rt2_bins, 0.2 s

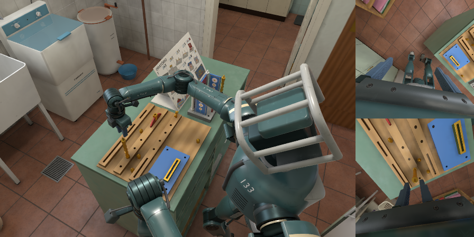R 543 -331 221, -1 0 -100, -70 72 0, 26. L 391 145 400, 0 0 -100, 0 -100 0, 110. Base. Camera 331 391 1108, -3 -66 -75, -100 5 -1

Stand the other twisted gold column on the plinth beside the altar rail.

0 131 131 123 128 128 128 195 128 128 128 128 128 128 0 128 128 128
